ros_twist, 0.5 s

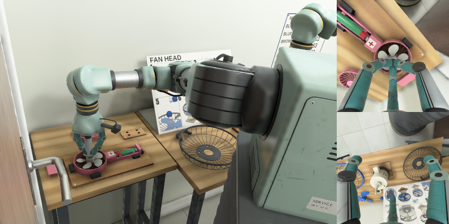R 453 10 251, 0 0 -100, 0 100 0, 142, tips 0 -82 147, 71 41 147, -71 41 147. L 221 556 59, 0 0 -100, -91 -41 0, 4, tips 0 11 145, 9 -5 145, -7 -4 145. Base. Camera -375 237 608, 85 13 -50, 21 -97 10

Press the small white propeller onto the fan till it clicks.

right_twist: {linear: {x: 0.000, y: -0.001, z: 0.000}, angular: {x: 0.00, y: 0.00, z: 0.00}}
right_gripper: {position: 0.142}
right_thumb: {thumb_x: 0.000, thumb_y: 0.000, thumb_z: 0.000}
right_index: {index_x: 0.000, index_y: 0.000, index_z: 0.000}
right_middle: {middle_x: 0.000, middle_y: 0.000, middle_z: 0.000}
left_twist: {linear: {x: 0.000, y: -0.002, z: -0.030}, angular: {x: 0.00, y: 0.00, z: 0.00}}
left_gripper: {position: 0.000}
left_thumb: {thumb_x: 0.000, thumb_y: -0.001, thumb_z: 0.001}
left_index: {index_x: -0.002, index_y: 0.001, index_z: 0.001}
left_middle: {middle_x: 0.001, middle_y: 0.000, middle_z: 0.002}
cmd_vel: {linear: {x: 0.000, y: 0.000}, angular: {z: 0.000}}
